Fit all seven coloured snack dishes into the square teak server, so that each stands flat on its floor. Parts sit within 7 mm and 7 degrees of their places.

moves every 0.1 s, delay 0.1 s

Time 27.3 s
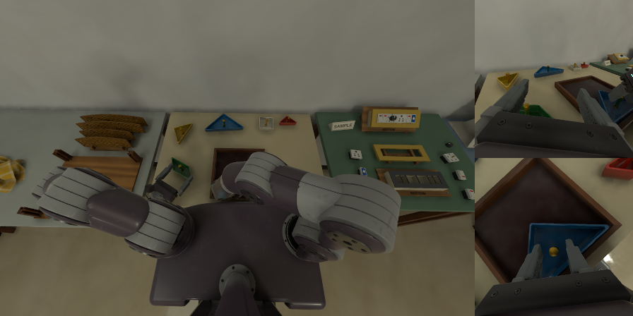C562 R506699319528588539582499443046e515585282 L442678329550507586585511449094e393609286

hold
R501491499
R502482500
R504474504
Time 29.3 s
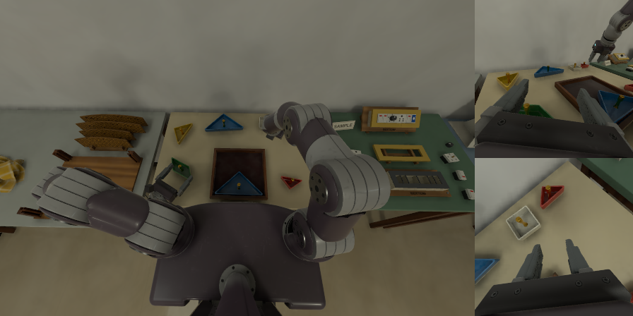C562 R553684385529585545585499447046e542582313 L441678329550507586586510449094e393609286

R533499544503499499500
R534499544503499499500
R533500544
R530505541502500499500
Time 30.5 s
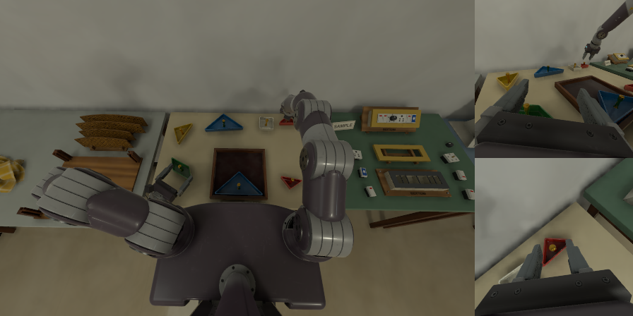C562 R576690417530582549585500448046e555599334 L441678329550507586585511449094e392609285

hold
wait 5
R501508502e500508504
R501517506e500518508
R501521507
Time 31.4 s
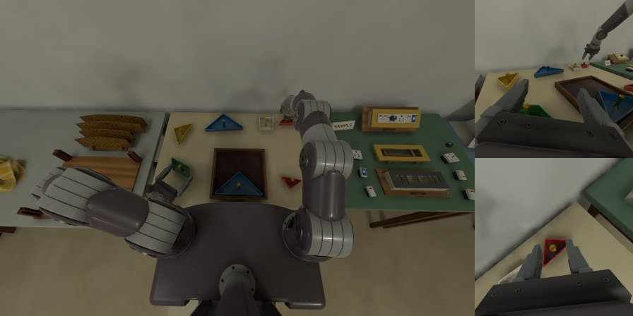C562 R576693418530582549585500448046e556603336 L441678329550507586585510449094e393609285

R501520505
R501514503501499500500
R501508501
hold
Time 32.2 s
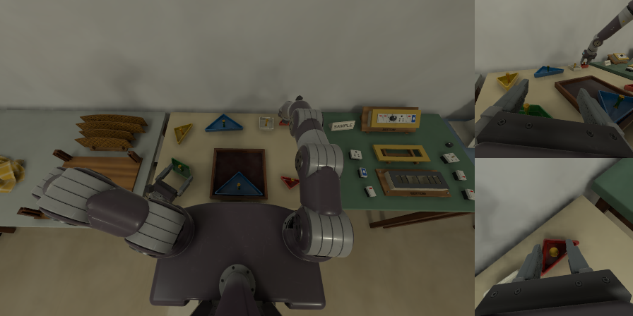C562 R576701420529582549586500449046e556610337 L441678329550507586585511449094e392609285

R501499499500500500461
hold
R500499499
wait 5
R501491498
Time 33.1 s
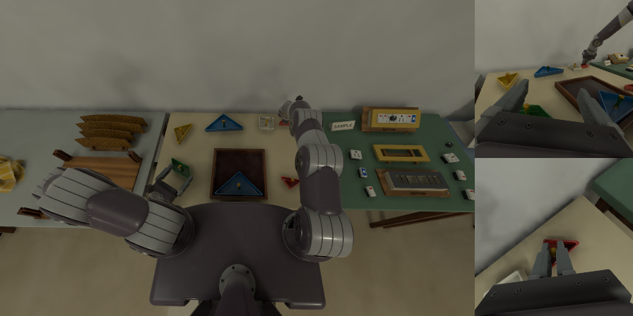C562 R576701420530582549586500449015e556611337 L441678329550507586585511449094e392609285

R500482497
R496472491500497500500
R492464483500492500500
R487462473500487500500
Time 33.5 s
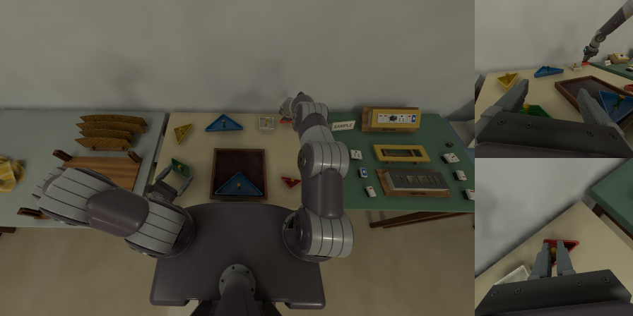C562 R575692418528582551588500452015e555603336 L441678329550507586585510449094e392609285

R483466465499484500500
R481476462499483500500
R481488462499483500500
R481496461499483500500
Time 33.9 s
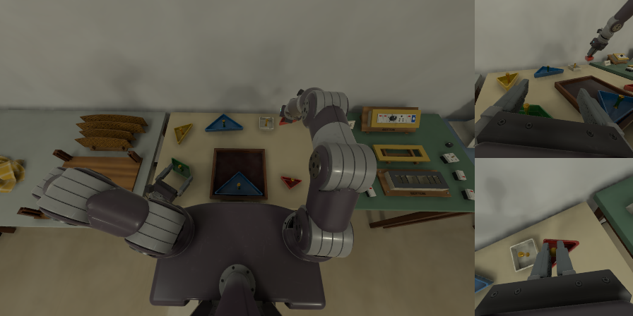C562 R567679402514581557597499477015e555582321 L441678329550507586585510449094e393609285

R480500460499482501500
R480501461499483501500
R481501461499483500500
R480500461500483500500
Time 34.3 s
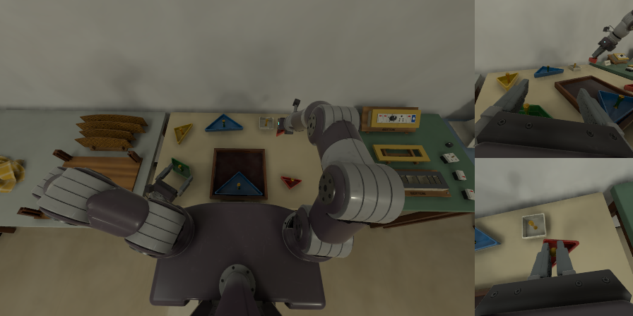C562 R558679386499582558600499503015e554579306 L441678329550507586585511449094e392609286

R480500461500483501500
R481501461499483501500
R481501461499483500500
R481500461500483500500
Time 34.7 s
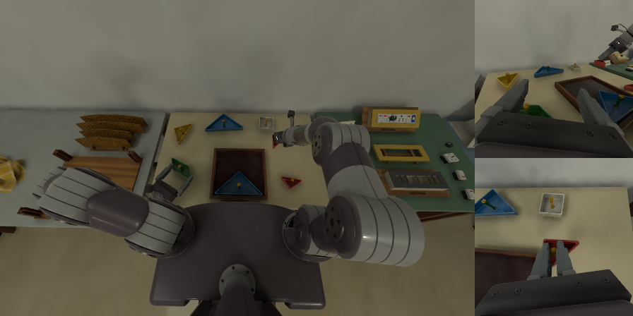C562 R549679369485582556596499527015e554577293 L441678329550507586585511449094e393609286

R481500461500483500500
R481500461499483500500
R481500461499483501500
R481500461499483501500
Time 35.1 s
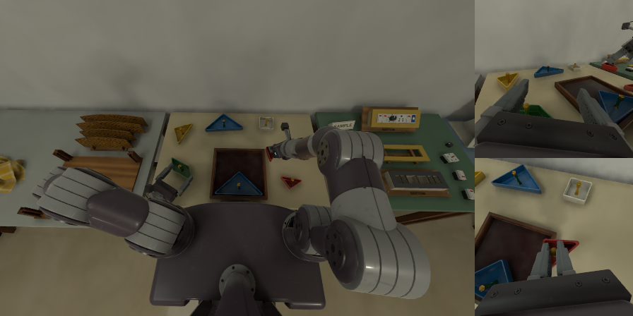C562 R541679352472582550586499550015e553572287 L441679329550507586585510449094e393610286

R481500461500483500500
R481501461500482500500
R481501461500482501500
R482505461499482501500
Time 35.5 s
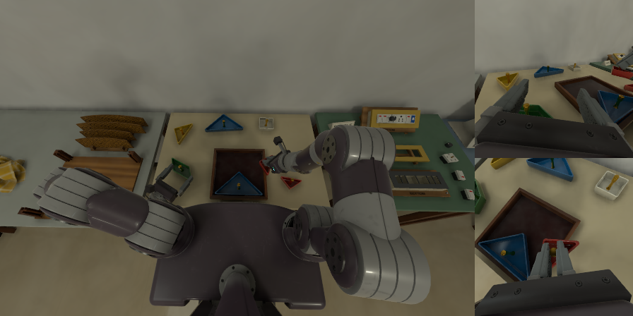C562 R532679335460582541571499571015e553567287 L441679329550507586585511449094e393610286

R483511465499483500500
R488518474500487500500
R493522484500492501500
R498518492500496500500
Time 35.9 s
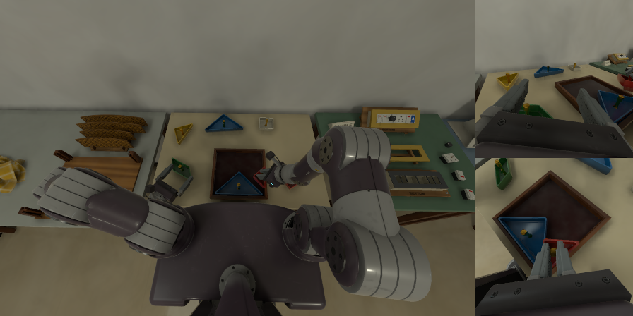C562 R527685325453582533556499583015e553570288 L441679329550507586585511449094e393610286

R501512497
R501507499
R501504500
hold
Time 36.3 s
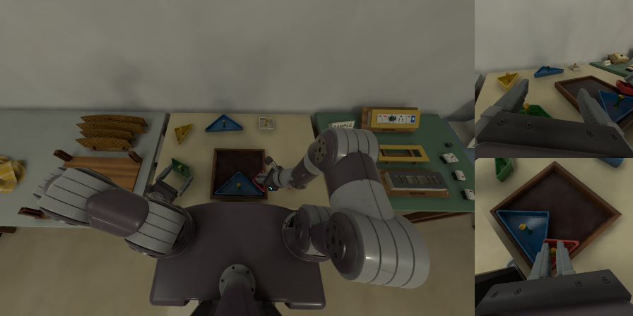C562 R526691323452582532555499584015e553575291 L441679329550507586585511449094e393610286

hold
hold
R501500499499500501500
R502501499499499502500e504501509
R503502500e504502510
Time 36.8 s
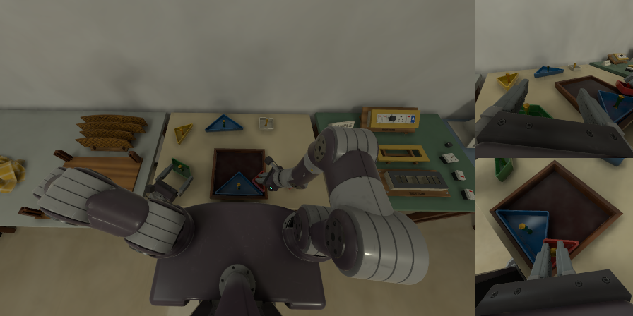C562 R527691323452582531555500584015e554575292 L441679329550507586585511449094e393610286

R502504500e502503507
R501505499e501505504
R501505499e500505504
R501505499e500505505
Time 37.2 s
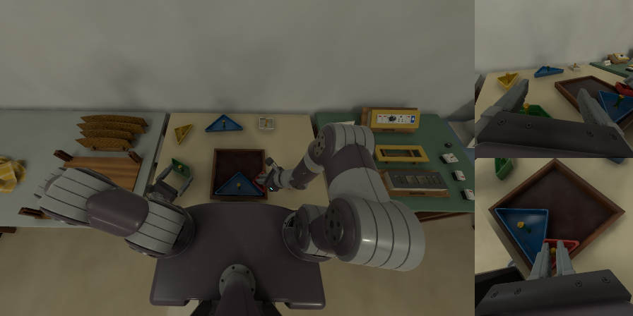C562 R527693323451582531554501584015e555577295 L441679329550507586585511449094e393610286

R501505500
R500504500
R500505499
R501505499
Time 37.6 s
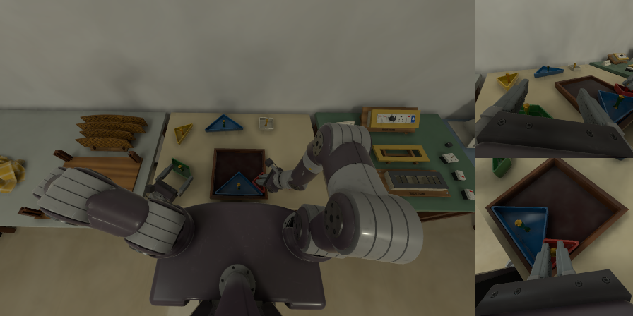C562 R527695323451582531554501584015e555579297 L441679329550507586585511449094e393610286

R501505500e501504506
R501505500e501504508
R501505500
R501504500
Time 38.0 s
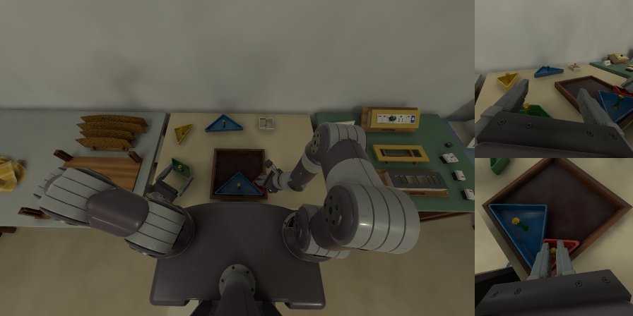C562 R527698323451582530554501584015e556582299 L441679329550507586585511449094e393610286

R501503499500500500531
Re501501504
R500499500
hold
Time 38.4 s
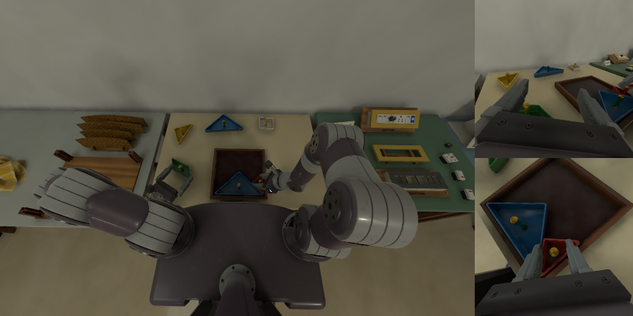C562 R527700323451582530554501584046e556583301 L441679329550507586585511449094e392610286

R501499499
hold
hold
hold
R500491500
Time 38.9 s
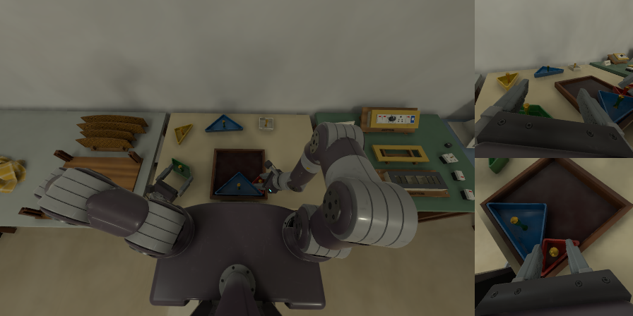C562 R527699323451582530554501584046e556583301 L441679329550507586585511449094e393610286

R501482500
R505475499500501500500
R512472499500502500500
R524477499500503500500
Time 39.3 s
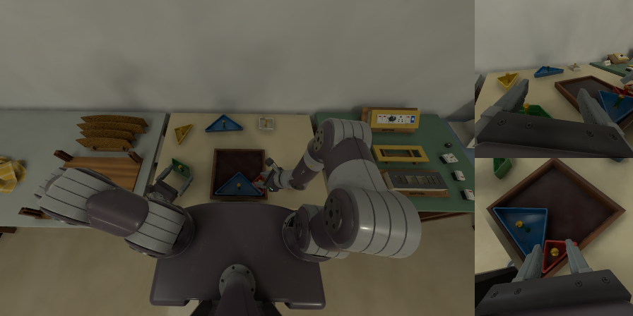C562 R528693323451582531555501584046e556576298 L441679329550507586585510449094e393610286

R536486499499506499500
R544494500499507499500
R547499500498507498500
R548501500498508498500
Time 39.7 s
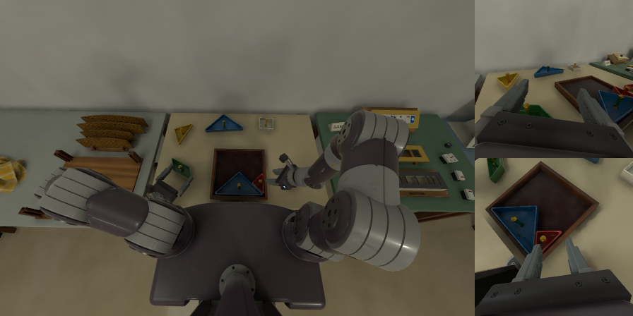C562 R542685323454582534561501579046e565569295 L441679329550507586585511449094e393610286

R547502500499508498500
R543507499499507498500
R537512499499506498500
R524511499499504499500
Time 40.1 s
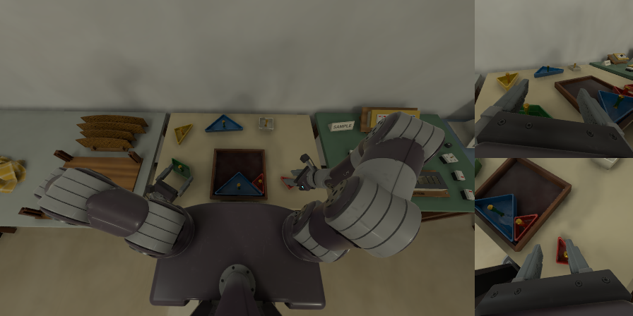C562 R561687323460584537569501572046e578570293 L441679329550507586585511449094e392610286

R512509500
R505506500
R502503499500501499500
hold
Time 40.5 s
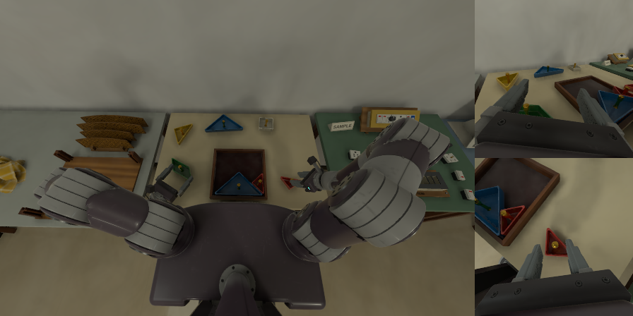C562 R568691323462584538572501570046e583574293 L441679329550507586585511449094e392610286

hold
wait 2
R500500500
R500500501
hold
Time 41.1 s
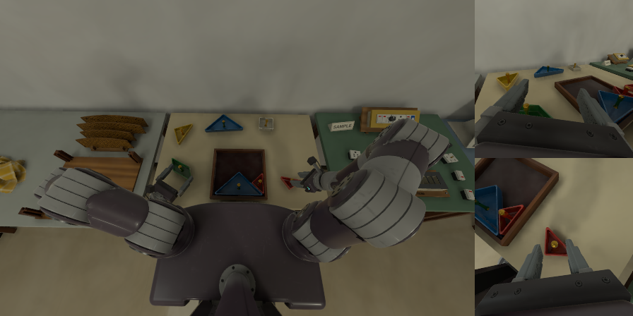C562 R568691323463585538572501569046e583574293 L441679329550507586585511449094e392610286

hold
hold
R497508503
R494516506
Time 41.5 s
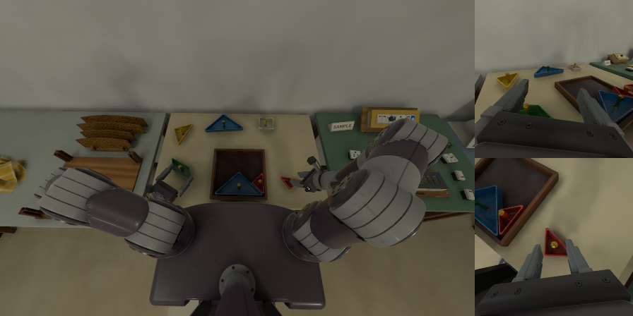C562 R568692324463585538572500569046e583574293 L441679329550507586585511449094e392610286

R494519506499500500500
R496518504
R497513502
R499508500
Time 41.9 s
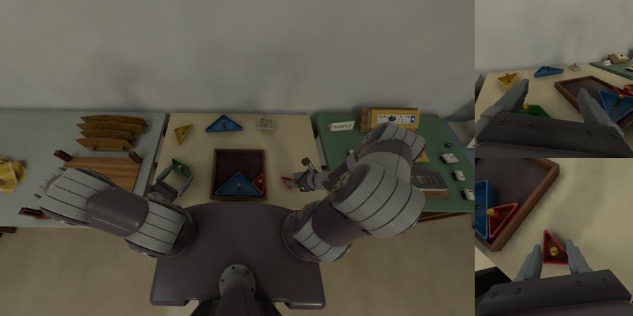C562 R565700326463585537572501569046e582581297 L441679329550507586585511449094e392610286

R500503499
hold
hold
R500500500500500500460
R500500500500500500460
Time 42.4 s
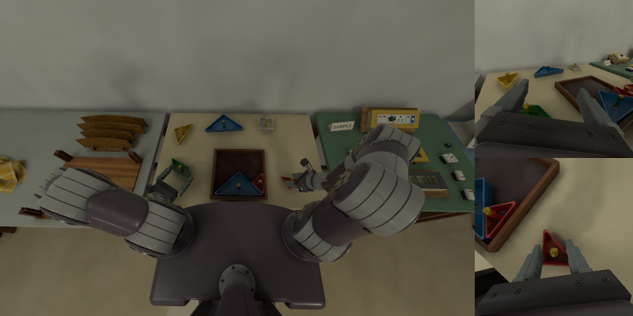C562 R565701326463585537572501569046e582584298 L441679329550507586585511449094e392610286

R501499499500500500461
R501499499
hold
hold
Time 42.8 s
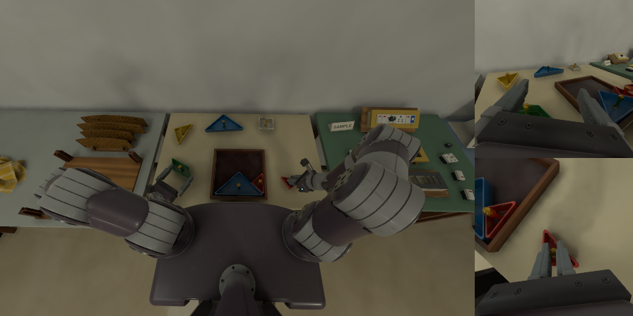C562 R565702326463585537572501569015e582584298 L441679329550507586585511449094e392610286

R500492500
R498482500
R492472502500499500500
R483465505500498501500
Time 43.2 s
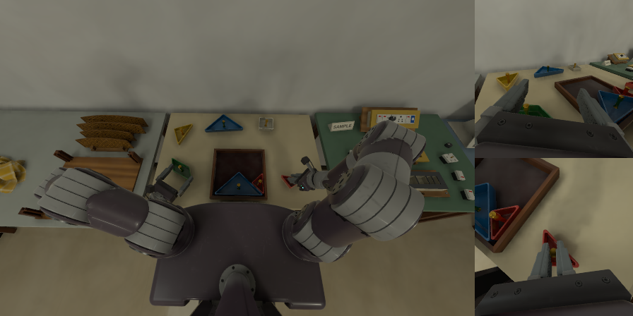C562 R563694327463585537572501569015e579577296 L441679329550507586585511449094e392610286

R473463509500497501500
R466466512501496501500
R463476513501496501500
R463486514500496501500
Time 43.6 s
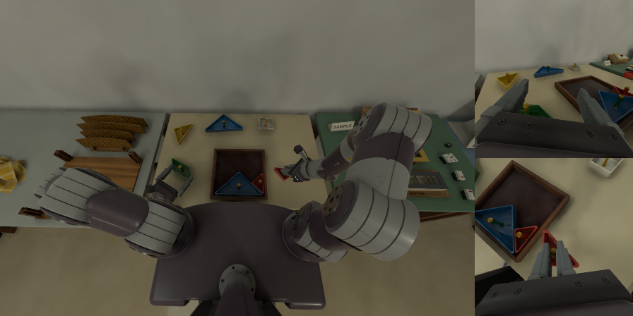C562 R552682331462585536569500572015e570566296 L441679329550507586585511449094e393610286

R462494514500496501500
R462498514501497501500
R463499513501497501500
R463499512500496501500
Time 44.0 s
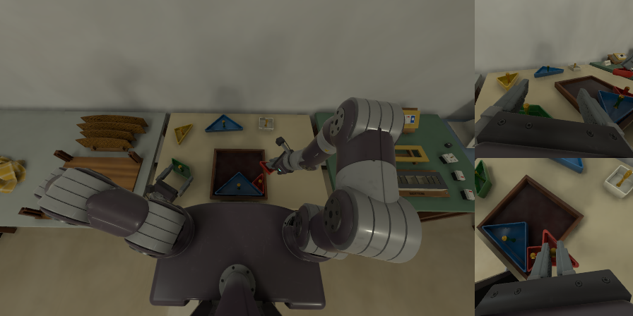C562 R534680338460585534565501576015e555564298 L441679329550507586585511449094e393610286

R463499513500496501500
R463499513500497501500
R463499513500497501500
R464500513501496501500
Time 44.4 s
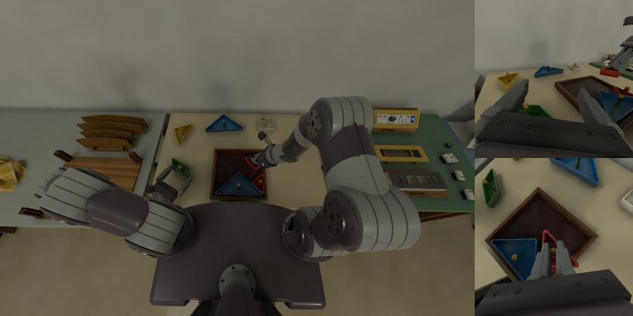C562 R520679343458585532562501579015e548565301 L441679329550507586586511449094e393610286

R465505512501496501500
R467510512500497500500
R476516509500498500500
R487521505
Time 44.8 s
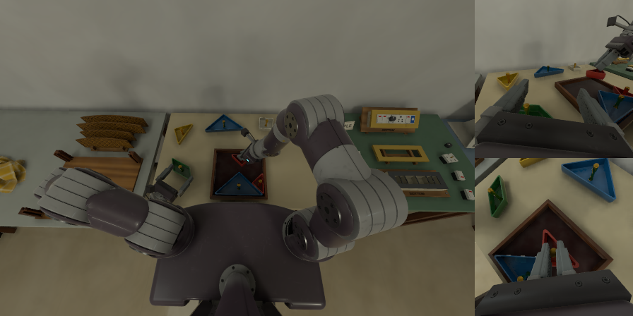C562 R504684349457585529557501582015e537571306 L441679329550507586586510449094e393610286

R495518501
R499512499
R501507499
R501504499
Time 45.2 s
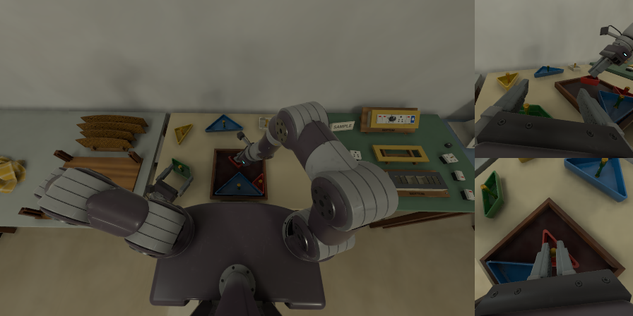C562 R502690349456585530557501582015e536576307 L441679329550507586585511449094e393610286

R501502499
hold
hold
hold
hold
